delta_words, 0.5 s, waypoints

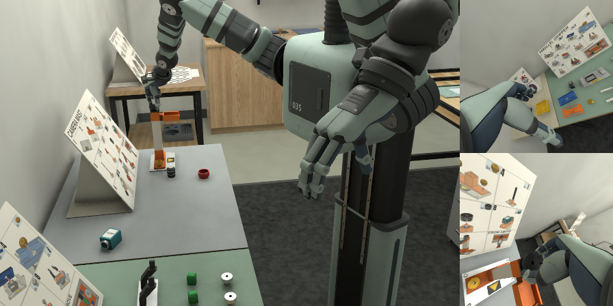R -273 494 1472, 0 100 -1, -59 1 80, 18, tips 13 18 104, 13 58 105, 6 38 53, -8 35 48. L 125 268 502, 0 100 0, 87 0 49, 81, tips 13 10 103, 18 -89 104, 3 -89 105, -11 -90 102. Base. Camera 710, -1 42 91, 100 3 0

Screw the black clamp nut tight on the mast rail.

R away 2 cw 60 close 15t502513497i501489497m500500500r500501499 L near 1 B500500500
